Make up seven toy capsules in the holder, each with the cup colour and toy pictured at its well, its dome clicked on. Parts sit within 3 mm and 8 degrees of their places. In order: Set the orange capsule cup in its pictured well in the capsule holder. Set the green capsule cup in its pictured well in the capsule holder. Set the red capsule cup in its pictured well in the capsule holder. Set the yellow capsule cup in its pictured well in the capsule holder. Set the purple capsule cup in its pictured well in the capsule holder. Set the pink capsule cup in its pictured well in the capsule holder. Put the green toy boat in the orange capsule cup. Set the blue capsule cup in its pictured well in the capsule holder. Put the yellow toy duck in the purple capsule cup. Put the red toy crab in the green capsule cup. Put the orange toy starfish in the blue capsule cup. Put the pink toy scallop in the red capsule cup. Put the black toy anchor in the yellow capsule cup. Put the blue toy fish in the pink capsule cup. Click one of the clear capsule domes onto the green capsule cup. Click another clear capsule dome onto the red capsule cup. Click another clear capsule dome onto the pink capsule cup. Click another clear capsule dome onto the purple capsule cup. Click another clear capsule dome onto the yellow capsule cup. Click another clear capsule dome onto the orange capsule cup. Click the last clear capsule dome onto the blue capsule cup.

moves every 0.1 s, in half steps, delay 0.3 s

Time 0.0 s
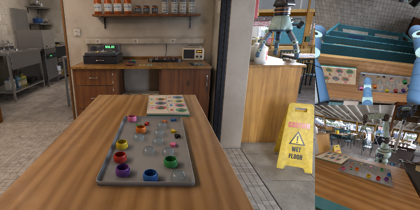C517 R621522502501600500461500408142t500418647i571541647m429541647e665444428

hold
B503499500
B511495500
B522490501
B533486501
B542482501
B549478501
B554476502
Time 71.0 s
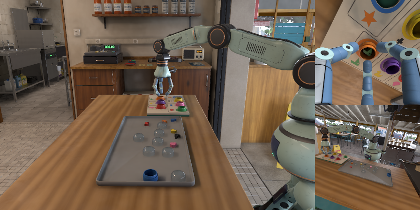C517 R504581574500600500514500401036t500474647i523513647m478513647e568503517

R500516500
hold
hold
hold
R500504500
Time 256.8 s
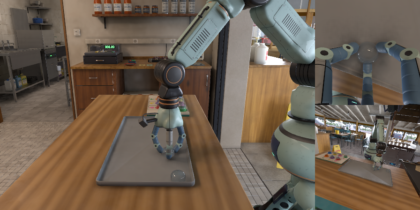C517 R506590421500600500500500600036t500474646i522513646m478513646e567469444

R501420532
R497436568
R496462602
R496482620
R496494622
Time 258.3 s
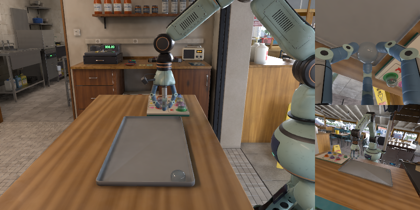C517 R504572492501600500500500600036t500474646i522513646m478513646e574463477

R496500622
R496500624
R496500622
R496500622m507497498
R496500622
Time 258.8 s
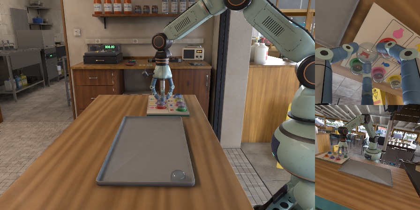C517 R503572525501600500500500600036t500474646i522513646m477512646e572472492

R496502622
R496510616
R498518606
R497526574
R499530538
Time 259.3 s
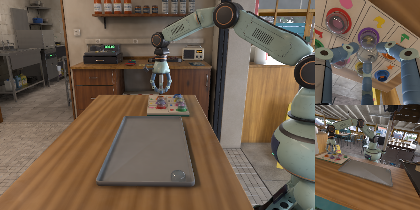C517 R502572559501600500500500600036t500474646i522513646m477513646e568491510

R498522512
R498510504
hold
Ri494495497
hold
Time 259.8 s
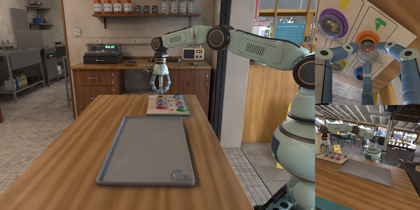C517 R501578572501600500500500600036t500474646i522513647m477513647e567506517

hold
R500514498
R502526498
R502524500
R500512500
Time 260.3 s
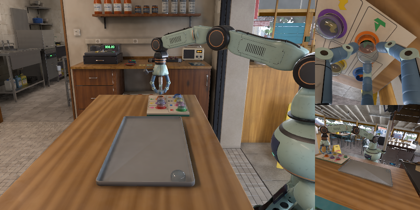C517 R501579572501600500500500600036t500474646i523512646m477513647e567506516

R500506500
R500506500
hold
hold
hold
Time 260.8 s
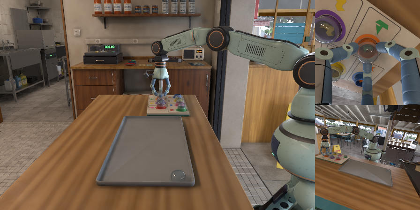C517 R501583572501600500500500600036t500474646i523512646m477513647e567506517

R500508500t500508497i489495495m511494495
R500514500t500513496i484492493m516491493
R500514500t500513495m516491492
R500514500
R500514500i484491493
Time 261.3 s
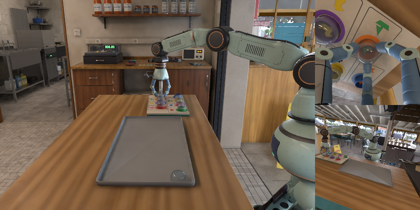C517 R501584572501600500500500600035t500474646i522512646m478513646e567507517

Rt500509497i488493495m512493495
R500504500t500503499i496498499m504497499
R500496500t500498500i501501500m499500500
R500496500t500496500i503502500m497501500
Rt500495500i504502500m496502500
Rt500494500i505503500m495503500
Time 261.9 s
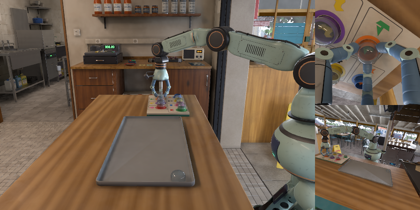C517 R501585572500600500500500600036t500474646i523513646m477513646e567507517

Rt500496500
hold
hold
hold
R500482500
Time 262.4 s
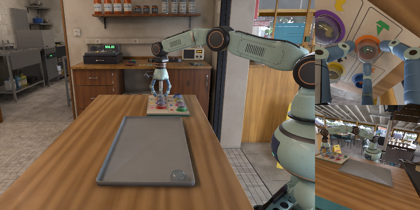C517 R501584572501600500500500600050t500467646i528516646m471516646e567506517

R500462492
R501448464500498500500t500503499i495497499m505498499
R503446430500496500500t500499500i500500501m500501500
R504462398500492500500t500504500i494497499m506497499
R508486382500488500500t500498501i501501501m499501501
R508496374500484500500t500503499i494497498m505497499
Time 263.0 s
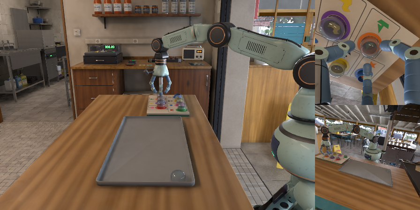C517 R502578569501600500499500600049t500468646i528516646m472516646e567500514

R508500374498482498500t500499501i502501501m498501501
R508500376498480498500
R506502376498478500500t500499501
R506500376498478500500i502501500
R508500374498478498500
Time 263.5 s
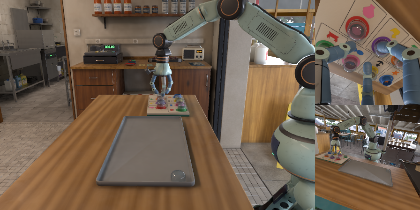C517 R503573538500600501487499599042t500470646i524514646m476514646e571474496

R508500372498478498500
R506500374498480500500
R506500374498480500500
R506500376498478500500
R506500376498478500500
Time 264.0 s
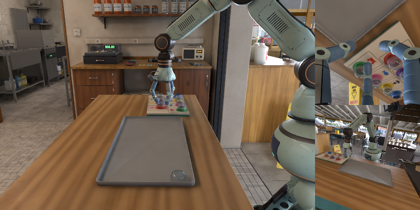C517 R505573500500600501465499594047t500469647i527516646m473516647e576462477

R508502376498478500500
R506500376500478500500
R506500376500480498500
R506500374498480498500
R506502376498478500500
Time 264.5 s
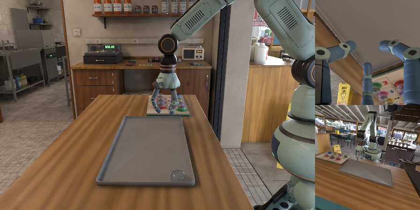C517 R507573466500600501447499585047t500469647i527516646m473516647e578458463

R506502376498478500500
R508500376498480500500
R506500376498478500500
R506500376498478500500
R506502374498480500500
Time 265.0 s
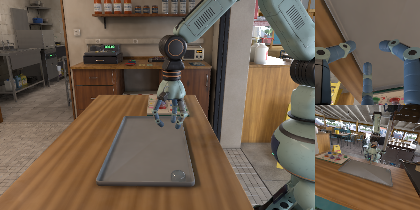C517 R509573432500600501431499572047t500469647i527516646m473516647e577459449

R506504376498482500500
R506518384498484500500
R506534400498488500500
R503542436498492500500
R500538476498494500500
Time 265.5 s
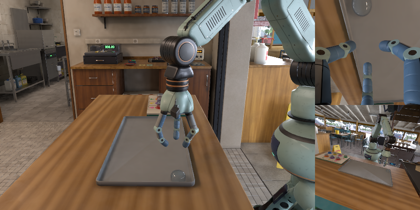C517 R511574398500600501419499558047t500469647i527516646m473516647e574465433

R500524496
R500512502
hold
R500502500
hold
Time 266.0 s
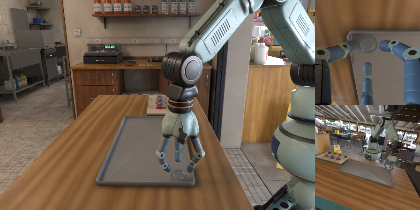C517 R512582387500600500415500553047t500469647i527516646m473516647e571470428

hold
R500516500
R500532502
R500534502
R500528500
R500516500
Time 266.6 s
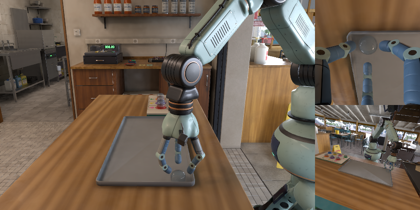C517 R512585387500600500415500553047t500469647i527516646m473516647e570472427

hold
hold
R500500500t500505500i496498500m504497500
hold
Rt500505500i496498500m504497500
Rt500505500i496498500m504498500
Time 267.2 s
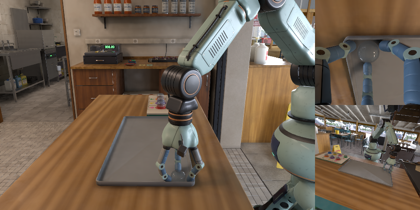C517 R512590387500600500415500553047t500469647i527516646m473516647e568474427

Rt500502499i498499499m502499499
Rt500505498i494496498m506497498
Rt500505498i493495497m508496497
Rm507496497
Rt500505498
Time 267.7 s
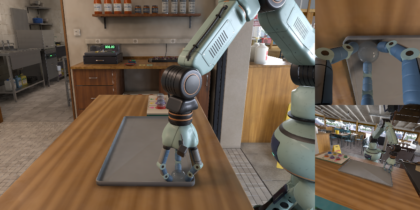C517 R512590387500600500415500553038t500474647i524514647m477513647e568474427

hold
Ri493497498m506497498
hold
hold
R500482500
